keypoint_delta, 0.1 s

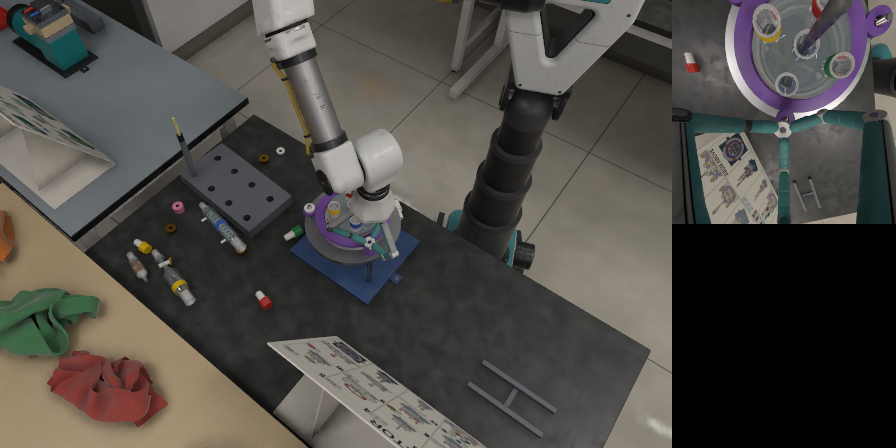R 50 968 601, 0 100 0, 100 0 5, 17, tips 0 -15 166, 13 7 166, -12 7 166. Base. Camera 1130, -2 82 57, 100 2 0

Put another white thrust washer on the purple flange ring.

R500500500515500501485500499t500507496i489496495m510496494 B500500500
